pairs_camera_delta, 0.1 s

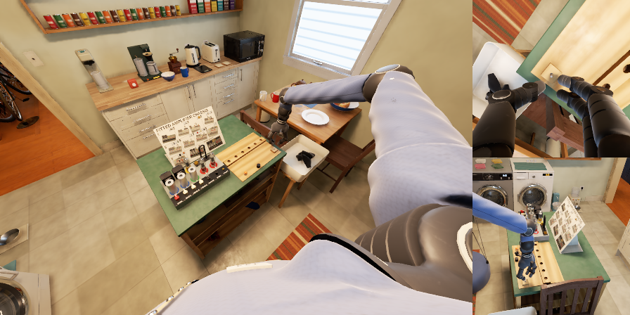R 288 -109 1139, -1 66 75, -98 -16 13, 21, tips 0 -22 176, 15 21 178, -15 21 178. Base. Head -17 49. Camera 1717, 1 -65 -76

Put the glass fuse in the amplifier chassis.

position x=+0 y=+13 z=+14 grip=-8 thumb thumb_x=+0 thumb_y=+6 thumb_z=-2 index index_x=+0 index_y=-5 index_z=-1 middle middle_x=+0 middle_y=-5 middle_z=-1
